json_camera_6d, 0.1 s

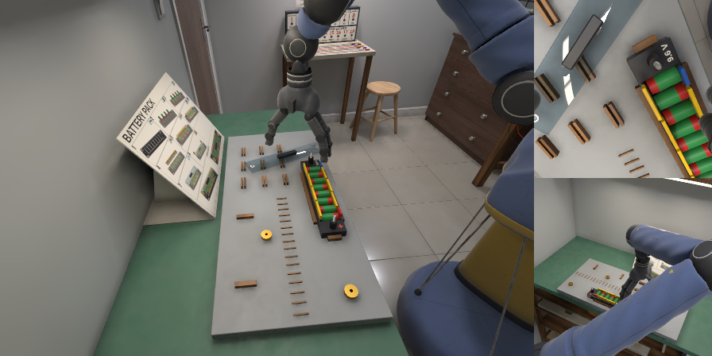R 85 -92 724, 4 77 63, 88 27 -39, 152, tips 0 -88 177, 15 87 179, -15 87 178. Base. Camera 1332, -5 -77 -64
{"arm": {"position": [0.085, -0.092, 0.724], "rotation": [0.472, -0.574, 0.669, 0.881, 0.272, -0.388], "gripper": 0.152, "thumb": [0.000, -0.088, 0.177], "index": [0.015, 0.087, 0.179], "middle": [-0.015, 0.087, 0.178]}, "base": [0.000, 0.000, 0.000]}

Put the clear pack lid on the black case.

{"arm": {"position": [0.085, -0.093, 0.726], "rotation": [0.496, -0.563, 0.661, 0.868, 0.292, -0.402], "gripper": 0.132, "thumb": [0.000, -0.076, 0.177], "index": [0.015, 0.076, 0.178], "middle": [-0.015, 0.075, 0.178]}, "base": [0.000, 0.000, 0.000]}
